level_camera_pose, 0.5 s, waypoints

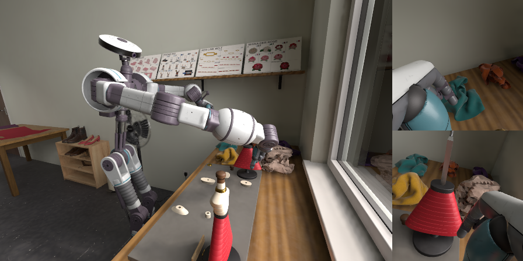R 304 427 908, -22 95 23, 59 -6 81, 33, tips 21 21 153, 22 95 155, 9 54 93. L 121 255 1353, 36 92 -14, -37 0 -93, 43, tips 22 -14 153, 22 -101 155, 9 -54 93. Base. Camera 1378, -1 25 97, 100 4 0
R576607477478595523559494581033t500500500i500500500m500500500 L530564588536592486463500407043t500500500i500500500m500500500 B500500500

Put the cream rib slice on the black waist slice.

R567627475477595519561499579034i500501500m500501500
